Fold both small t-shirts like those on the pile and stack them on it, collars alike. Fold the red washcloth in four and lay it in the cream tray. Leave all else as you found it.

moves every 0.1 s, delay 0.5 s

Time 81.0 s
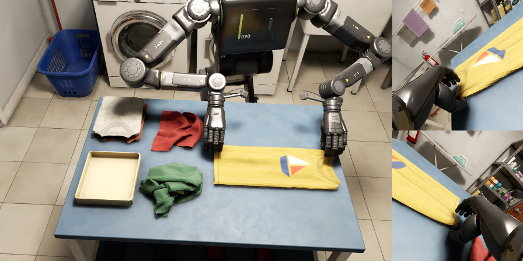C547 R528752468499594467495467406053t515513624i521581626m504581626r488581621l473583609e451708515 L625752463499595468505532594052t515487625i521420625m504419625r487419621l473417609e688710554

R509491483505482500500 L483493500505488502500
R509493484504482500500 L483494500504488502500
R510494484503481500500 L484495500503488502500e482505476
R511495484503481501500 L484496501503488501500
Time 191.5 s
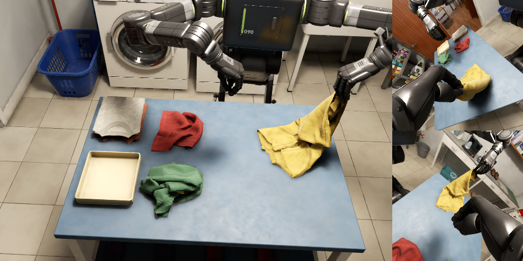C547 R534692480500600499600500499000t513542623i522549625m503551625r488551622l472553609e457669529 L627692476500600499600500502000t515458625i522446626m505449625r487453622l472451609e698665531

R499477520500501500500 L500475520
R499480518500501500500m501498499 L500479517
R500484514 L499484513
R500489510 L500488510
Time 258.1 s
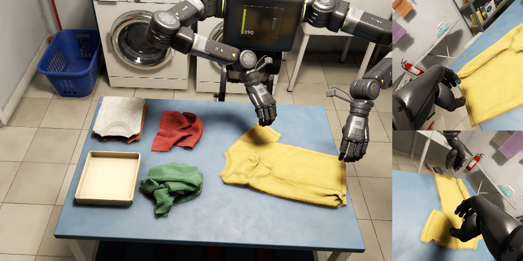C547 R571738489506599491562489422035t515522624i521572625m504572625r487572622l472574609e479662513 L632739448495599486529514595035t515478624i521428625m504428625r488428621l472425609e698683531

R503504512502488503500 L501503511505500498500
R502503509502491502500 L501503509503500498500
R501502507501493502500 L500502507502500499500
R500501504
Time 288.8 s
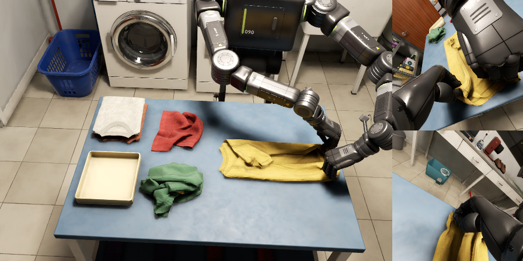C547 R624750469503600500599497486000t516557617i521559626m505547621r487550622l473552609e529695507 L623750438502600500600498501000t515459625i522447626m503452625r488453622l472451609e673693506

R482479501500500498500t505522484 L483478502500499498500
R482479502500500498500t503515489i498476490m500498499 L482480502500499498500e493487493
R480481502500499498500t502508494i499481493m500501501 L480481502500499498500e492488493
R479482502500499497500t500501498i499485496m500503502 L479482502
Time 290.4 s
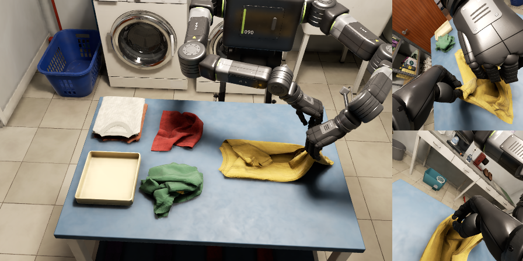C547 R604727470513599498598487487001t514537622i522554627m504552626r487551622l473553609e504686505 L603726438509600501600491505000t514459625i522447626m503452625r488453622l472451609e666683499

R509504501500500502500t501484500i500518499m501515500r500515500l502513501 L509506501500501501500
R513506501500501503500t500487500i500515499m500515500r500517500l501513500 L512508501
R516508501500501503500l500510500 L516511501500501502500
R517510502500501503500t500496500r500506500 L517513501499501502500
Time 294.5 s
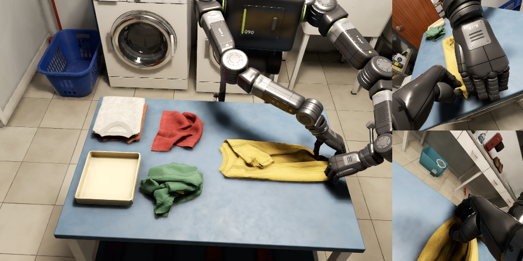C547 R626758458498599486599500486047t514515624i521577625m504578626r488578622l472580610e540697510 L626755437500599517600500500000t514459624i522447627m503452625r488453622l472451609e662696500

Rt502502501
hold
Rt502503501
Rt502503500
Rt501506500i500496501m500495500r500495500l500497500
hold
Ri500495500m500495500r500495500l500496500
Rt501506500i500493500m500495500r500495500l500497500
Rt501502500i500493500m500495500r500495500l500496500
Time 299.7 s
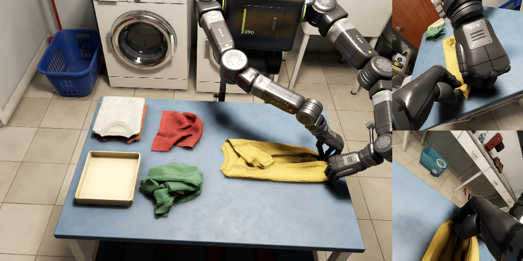C547 R626758458498599486599500486000t514533623i521546624m504547625r488547622l472549609e539696509 L626755437500599516600500500000t514459624i522447626m503452625r488453622l472451609e664696501

R500498513503500499500 L499498502497500500500
R500499510 L500499502497500500500
hold
Rm502488493
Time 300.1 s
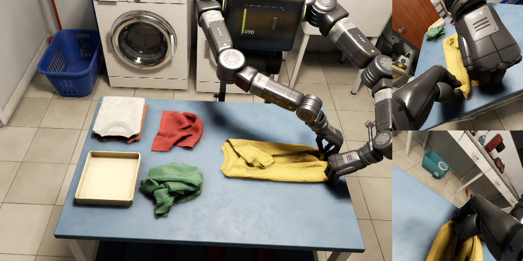C547 R626756465498600491599500486000t514533623i521546624m504547625r488547622l472549609e535696508 L626756437500600509600500500000t514459624i522447626m503452625r488453622l472451609e668696503

L499499501
hold
hold
R498494502 L498495501
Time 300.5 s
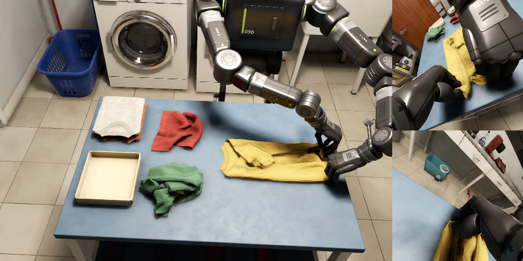C547 R627756469500600494599500486000t514534623i521547624m503546625r488547622l472549609e534696508 L626755437500600505600500500000t514459624i522447626m503452625r488453622l472451609e670696505

R497490502501500499500 L496491501499500499500
R494484501502500498500 L494485502498500499500
R492481501502500498500 L492480502497499498500
R488476501502500497500 L489475502497499498500
R486472502502499497500e482488494 L485472502497499498500e504485499
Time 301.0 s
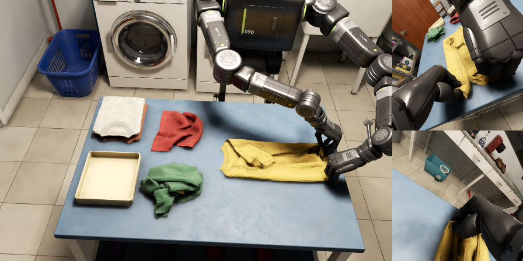C547 R626755469500600495599500486000t514534623i521547624m504546625r488547622l472549609e534696508 L626755437500600505600500500000t514459624i522447626m503452625r488453622l472451609e670696504

R483472501502499496500e479488495 L483471502498499498500
R482472501501499496500 L481471502499499497500
R480473502 L479472502499499498500
R479474502500500497500 L478474502500499498500
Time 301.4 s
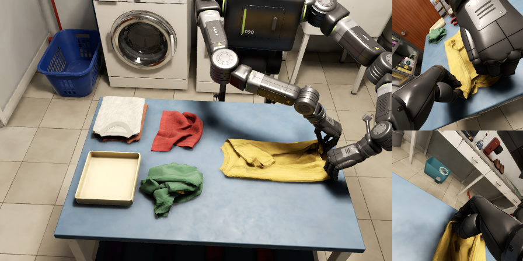C547 R624749470502600497599497486000t514534623i521547624m504546625r488547622l472549609e529694507 L623749437502600502600498501000t514459624i522447626m503452625r488453622l472451609e672693505

R478475502500500497500 L478475502500499498500
R476477502500499497500 L476476502500499498500
R473479502500499497500 L474478502500499498500
R472480502500500497500 L473480502500499498500
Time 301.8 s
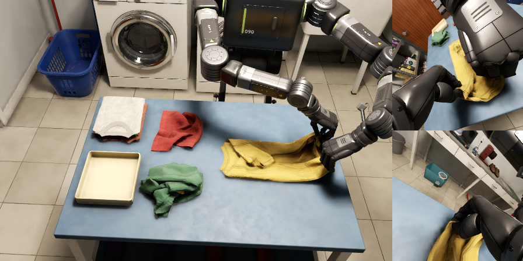C547 R617737470507600499599493487000t514535623i521547624m504546625r488547622l472549609e520689505 L615737438505600500600495502000t514459624i522447626m503452625r488453622l472451609e672688504

R471483502500500497500 L471483502500499497500
R470485502500499497500e470496504 L470485502500498497500
R469488503500499497500 L469487502
R469488502499500497500 L470488502500499498500e481490490
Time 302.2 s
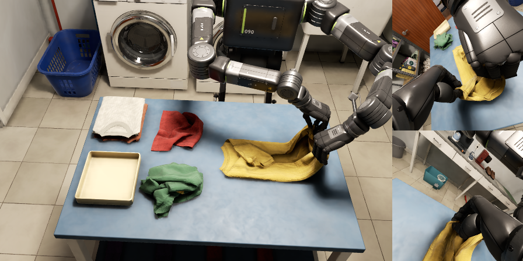C547 R609730470511599498599489487000t514535623i521547624m504546625r488547622l472549609e509687505 L608729438508600500600492504000t514459624i522447626m503452625r488453622l472451609e668684501

R472491502500500497500 L473491502500499498500
R477494502 L476493502500499498500
R482497502500499499500 L482496502
R487497502499499499500 L487496502
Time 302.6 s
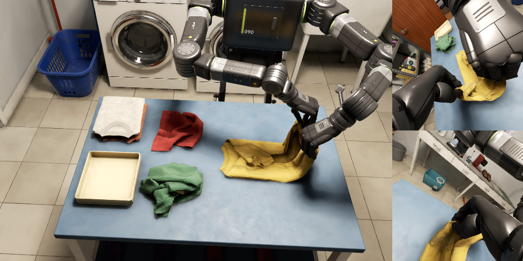C547 R598724471515599498598485488000t514535623i521547624m504546625r488547622l472549609e497686506 L596724438511599501599489506000t514459624i522447626m503452625r488453622l472451609e662681497

R492498501500500499500 L493498501
hold
L499499501
hold
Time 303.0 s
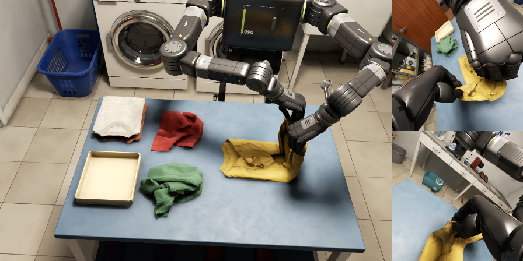C547 R588722471518598497598481489000t514535623i521547625m504546625r488547622l472549609e488687509 L587721439513599501599487506000t514459624i522447626m503452625r488453622l472451609e655678494

hold
hold
L499499502500500499500
L500499502
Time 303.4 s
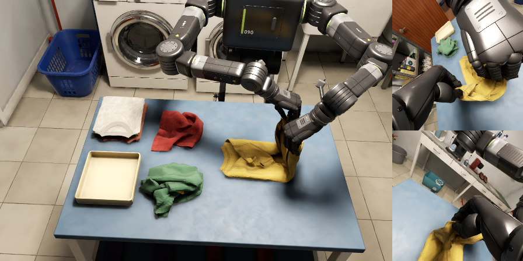C547 R587721471519598498597481488000t514535623i521547625m504546625r488547622l472549609e486687510 L586721439513599501599487506000t514459624i522447626m503452625r488453622l472451609e654678494

hold
hold
hold
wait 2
R496499501499500500500 L495499502
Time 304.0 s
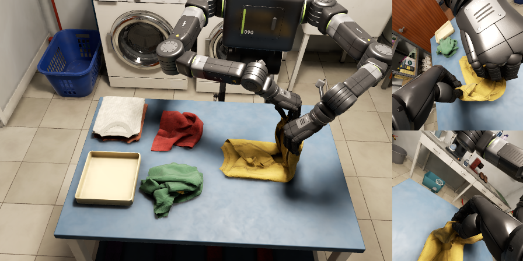C547 R587721471519598498597481488000t514535623i521547625m504546625r488547622l472549609e486687510 L586721439514599501599486506000t514459624i522447626m503452625r488453622l472451609e654678494

R491499500498500499500 L491499503501499499500
R484500500497500498500 L484500503502499499500
R480501499496500498500 L480500503504499498500
R474503498496501498500 L475502504504499498500
R471504498495501497500 L471504506505498498500
R469506498495501497500e473508517 L470507506505498498500
R469508498495501497500e475508517 L469508505505498498500
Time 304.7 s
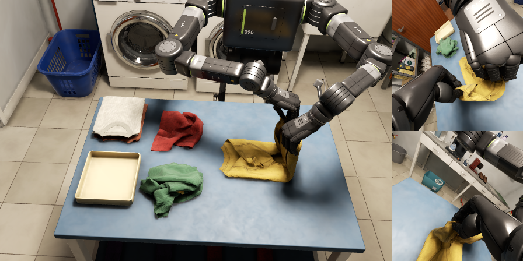C547 R583722470520598495597479489000t514535623i521547625m504546625r488547622l472549609e484688511 L582721440515599503599485507000t514459624i522447626m503452625r488453622l472451609e652678493

R470510498495501498500e477508518 L470509504504498498500
R470513498496501498500 L471512504504498499500
R472514499496500498500 L473514504504498499500
R474517499496500498500 L475517504503498499500
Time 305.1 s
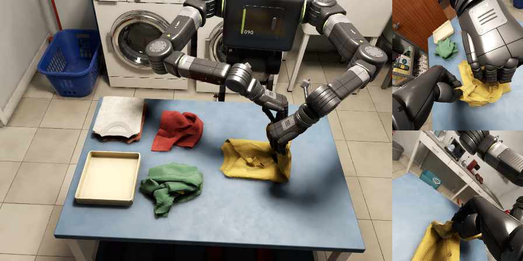C547 R574723469523597489596475489000t514535623i521547625m504546625r488547622l472549609e474691517 L573723441517598510598482508000t514459624i522447627m503452625r488453622l472451609e642678490

R475519499497500498500 L475518504503497499500
R476520500498501498500 L476520504502497499500
R478521500498500498500 L478521503501498499500
R480523501499500498500 L480523503500499498500
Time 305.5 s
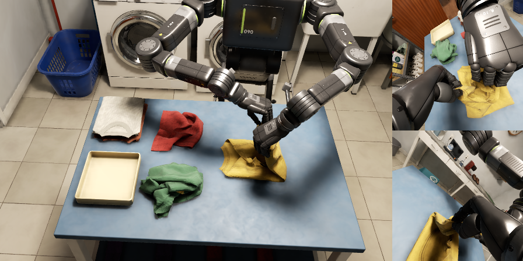C547 R561729468527595483595471490000t514535623i521547625m504546625r488547622l472549609e466695524 L560729443519597517597479509000t514459624i522447627m503452625r488453622l472451609e630680489

R481524500499500497500 L482524502500499498500
R483525501500500496500 L483524502500499498500
R486523501500500497500e496513511 L487523502500499498500
R490520501500499497500e498510508 L490520502500500497500
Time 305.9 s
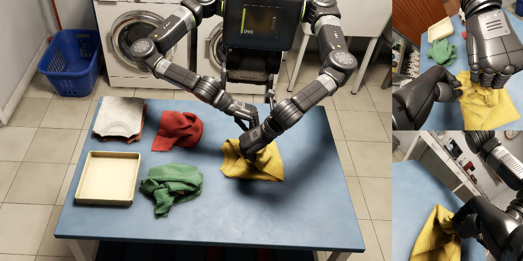C547 R552737467529593479594468491000t514535623i521547625m504546625r488547622l472549609e460701531 L551737444520596520597477512000t514459624i522447627m503452625r488453622l472451609e620684490

R494515501e500508505 L494515501
R496511501 L496510501500500499500
R498505501499500500500 L498505501
hold
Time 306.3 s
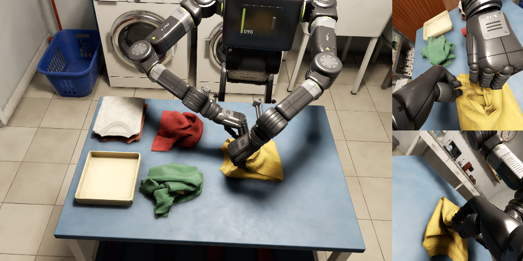C547 R546746468533592479593464491000t514535623i521547625m504546625r488547622l472549609e458707537 L545745444522595521596475513000t514459624i522447627m503452625r488453622l472451609e610688492

hold
hold
R501499500
hold
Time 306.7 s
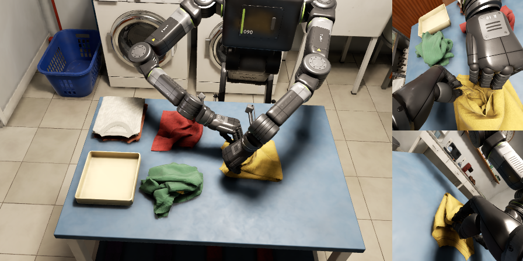C547 R543751468535591479592463492000t514535623i521547625m504546625r488547622l472549609e458710538 L543750444524595521595473513000t514459624i522447627m503452625r488453622l472451609e604690493

L503498501
hold
hold
hold
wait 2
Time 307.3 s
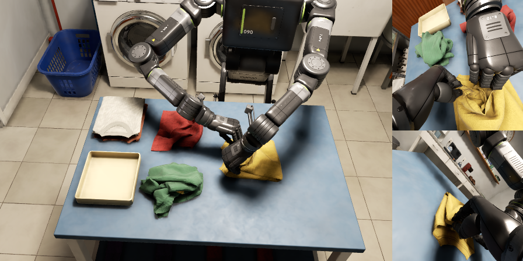C547 R543751467535591479592463492000t514535623i521547625m504546625r488547622l472549609e458710538 L543750444524595521595473513000t514459624i522447627m503452625r488453622l472451609e604690493

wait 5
R501499502501500500500 L501499500499500500500
R501499504 L501499498
R502500506502499500500 L501500496498500500500
R502501508503499500500 L501500494497501499500
R502501509504498499500 L502501492496501499500
R502501510505498499500 L502501491495501499500
R501501510504498500500 L502501492495501500500
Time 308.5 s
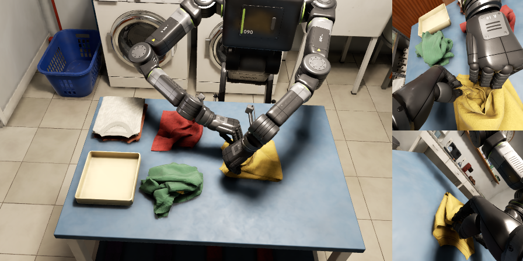C547 R544751468535591480592463491000t514535623i521547625m504546625r488547622l472549609e458710538 L543750444524595520595473513000t514459624i522447627m503452625r488453622l472451609e604689493

R502501509503499500500 L502500493496501500500
R502500507502499500500 L502500494497501500500
R502500505502499500500 L501499496
hold
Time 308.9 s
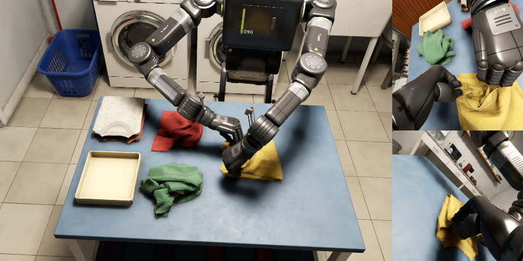C547 R544752471536592484592462492000t514535623i521547625m504546625r488547622l472549609e458710539 L543751441525595516595472513000t514459624i522447627m503452625r488453622l472451609e600689494

R501499502501500500500 L501499501
R501499501 L501499502499500500500
hold
hold
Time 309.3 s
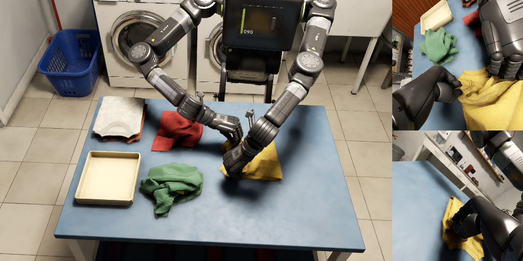C547 R544752474537592488592462492000t514535623i521547625m504546625r488547622l472549609e458710539 L543752437526596511595473513000t514459624i522447627m503452625r488453622l472451609e597688496

L502499502
hold
hold
hold
